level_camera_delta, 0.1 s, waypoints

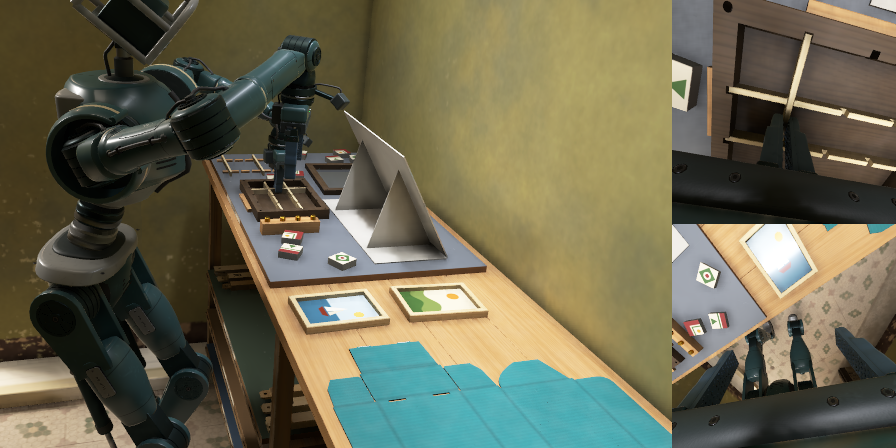R -48 415 1290, 0 100 0, -5 0 -100, 110. L -110 685 1891, 0 100 0, 30 0 -95, 5. Base. Camera 1590, 3 38 92, 100 -8 0

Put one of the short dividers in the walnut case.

R500500500 L500500500501499500512 B500500500
